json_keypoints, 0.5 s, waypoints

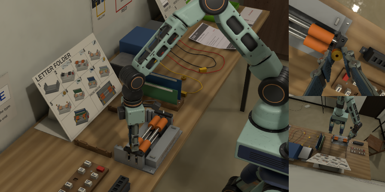R 444 253 117, 0 0 -100, -69 72 1, 24. Base. Camera -127 1247 1150, 38 -72 -58, -88 -47 0
{"arm": {"points": [444.7, 252.2, 236.6, 459.6, 236.8, 116.4, 428.9, 268.6, 116.7]}, "base": [0.0, 0.0, 0.000]}

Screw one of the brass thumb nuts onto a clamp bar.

{"arm": {"points": [444.7, 252.2, 229.8, 451.3, 245.7, 109.7, 437.4, 260.0, 109.9]}, "base": [0.0, 0.1, 0.000]}
